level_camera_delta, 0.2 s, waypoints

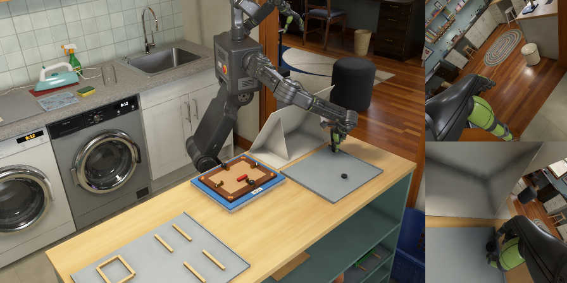R 506 1029 1655, 0 100 -1, -2 1 100, 20, tips 15 22 124, 15 71 125, 6 44 74, -10 40 66, -21 39 59. L 450 730 2542, 0 100 0, -95 0 -31, 96, tips 15 12 123, 21 -106 124, 4 -106 125, -13 -107 122, -28 -104 102. Base. Camera 1061, -3 50 86, 100 6 0

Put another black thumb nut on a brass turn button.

R500508500t500500500i500500500m500500500r500500500l500500500 L500500500
